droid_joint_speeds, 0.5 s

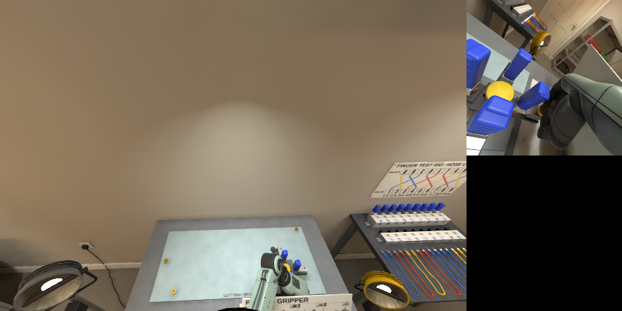R joints 21 -4 93 -38 -89 77, 366 -245 109, -14 3 -99, -18 -98 0, 7, tips 17 37 129, 25 72 131, 8 54 84, -13 50 75. Torso joints 835. Base. Camera 115 6 1071, 80 5 -60, 7 -100 0

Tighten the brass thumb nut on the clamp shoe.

[0.00, -0.01, 0.01, 0.00, 0.00, 0.00, 0.91, -0.031, 0.000, 0.000, 0.026, 0.000, 0.000, 0.000, 0.000, 0.000, 0.000, 0.000, 0.000, 0.000, 0.000, 0.000, 0.000]
